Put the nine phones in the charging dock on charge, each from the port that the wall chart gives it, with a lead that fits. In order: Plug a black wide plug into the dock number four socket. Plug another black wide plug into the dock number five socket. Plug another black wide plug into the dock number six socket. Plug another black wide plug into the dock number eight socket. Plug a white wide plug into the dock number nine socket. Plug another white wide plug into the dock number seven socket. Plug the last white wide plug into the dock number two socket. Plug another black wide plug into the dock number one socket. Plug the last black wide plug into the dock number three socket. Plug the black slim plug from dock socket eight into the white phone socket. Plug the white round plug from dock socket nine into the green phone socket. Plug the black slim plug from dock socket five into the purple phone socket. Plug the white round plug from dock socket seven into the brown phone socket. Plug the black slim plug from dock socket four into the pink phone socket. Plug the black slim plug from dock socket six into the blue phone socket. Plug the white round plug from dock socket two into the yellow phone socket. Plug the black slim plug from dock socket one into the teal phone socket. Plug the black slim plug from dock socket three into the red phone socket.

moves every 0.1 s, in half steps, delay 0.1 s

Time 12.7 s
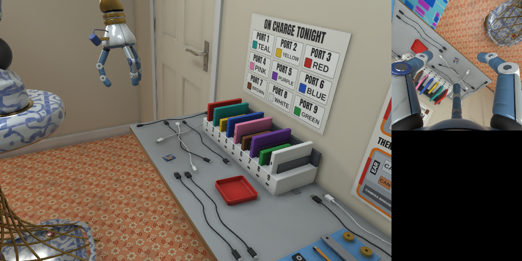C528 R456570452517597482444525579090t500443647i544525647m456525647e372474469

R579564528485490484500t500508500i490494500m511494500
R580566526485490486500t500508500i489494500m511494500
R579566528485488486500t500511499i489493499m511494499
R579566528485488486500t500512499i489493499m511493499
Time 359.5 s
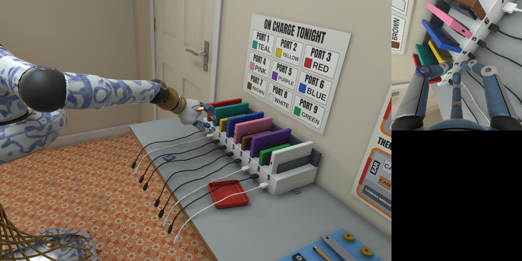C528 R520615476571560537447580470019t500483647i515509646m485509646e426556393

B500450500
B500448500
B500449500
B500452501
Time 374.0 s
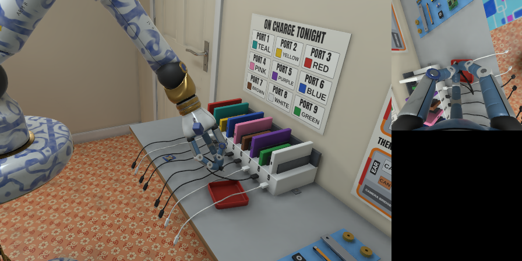C528 R520606407550583473424556532003t500497646i511505647m488505647e435493421

R515500512480468489500
R513500512480468489500
R518498511480468489500
R519498513483466487500
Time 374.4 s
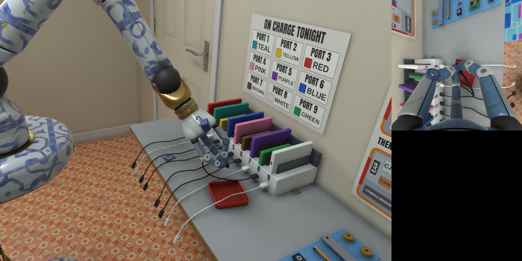C528 R523606409562575475424565506003t500497646i511505647m488505647e435495428

R517500515483466487500
R517500513481468487500
R518502511478470488500
R517506513476472488500
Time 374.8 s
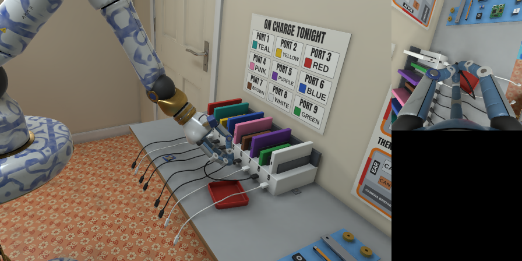C528 R527606412573566481432570479003t500497646i511505647m488505647e439496421

R516510510472474488500
R514510510470478488500
R514512510468482487500
R514514510466484487500
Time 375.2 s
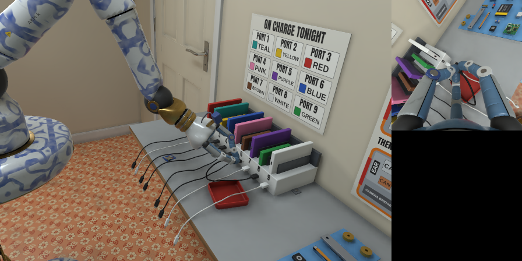C528 R531608414581556484444569454003t500497646i511504647m488505647e443500422

R514516510466486487500
R512518509466488487500
R512518509464490486500
R511518511464490486500
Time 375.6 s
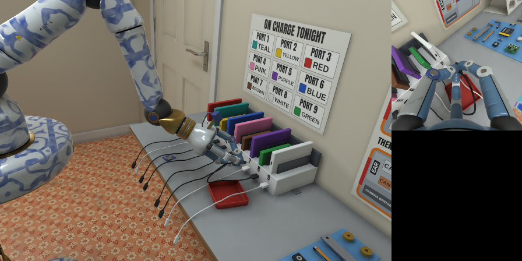C528 R534611416588544481456559432003t500497646i511504647m488505647e447508429

R512516509467490485500
R512516509466488487500
R514518510464488486500
R513518507464490486500
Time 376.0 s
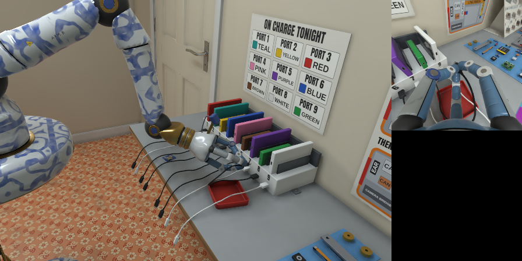C528 R537614418593530479467543416003t500497646i511504647m488505647e451519438

R513518507464490486500
R512518509466488487500
R512518509466488487500
R512516509466490487500
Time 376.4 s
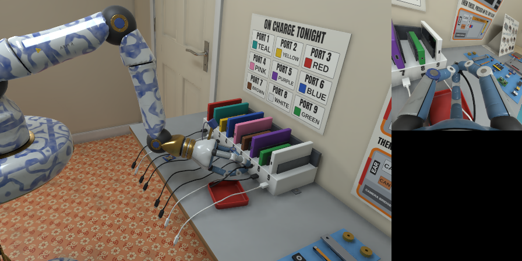C528 R540617419597516481478523405003t500497646i511504647m488505647e453532445

R513514507470492488500e507554512
R516512508478492490500
R526510513485494494500
R534510519490496497500
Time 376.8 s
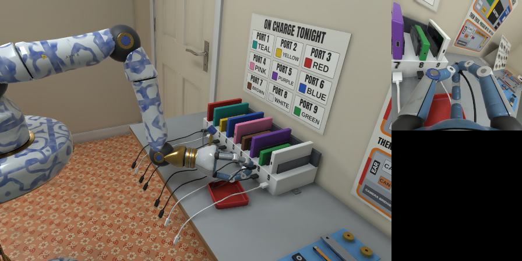C528 R543620421599504486486503401003t500497646i511504647m488505647e454543448

R538508520
R535504517
R522502510
hold
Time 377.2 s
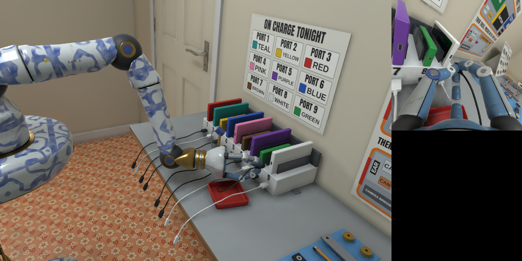C528 R551622425599502487487499401003t500497646i511504647m488505647e455548449

hold
hold
hold
R502498501t500509494i483492490m517492490
R505498503501498498500t500510494m518492490
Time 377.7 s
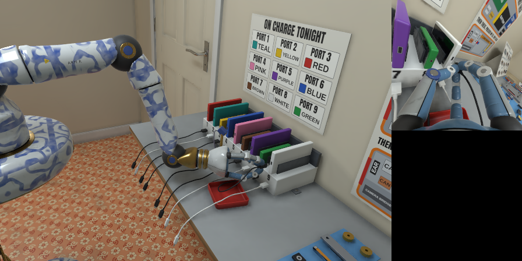C528 R552622426599502487487499401003t500497646i511504647m488505647e455549449

R507498504501496498500
R505498503t500509495i482492490
R505498503502498501500
R505498503
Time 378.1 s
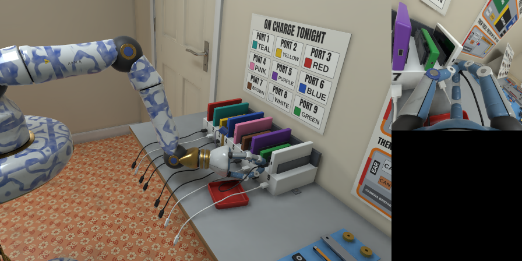C528 R553622426599501489489500401002t500498645i511504647m488505647e455549448

R506498502501498498500
R504500501
R504500501
R504500501
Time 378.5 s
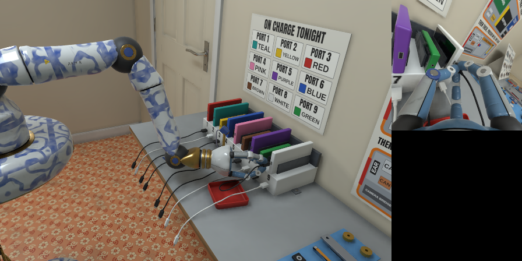C528 R554621427600501490490500400002t500498645i511504647m488505647e455550448

R504502499
hold
hold
R504500501
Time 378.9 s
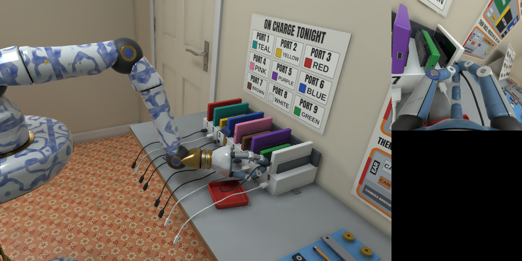C528 R555622427600500490490500400002t500498645i511504647m488505647e456550448

hold
R504500501
R505500503
hold
